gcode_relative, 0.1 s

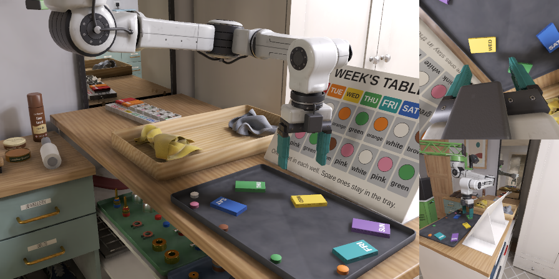R 493 -444 99, 0 1 -100, -69 73 0, 79. Base. Camera -364 -707 464, 81 47 -34, 50 -87 0

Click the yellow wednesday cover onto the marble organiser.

G91 G1 X-3.1 Y-7.6 Z-15.2 A0.0 B0.0 C-2.3 S78.8
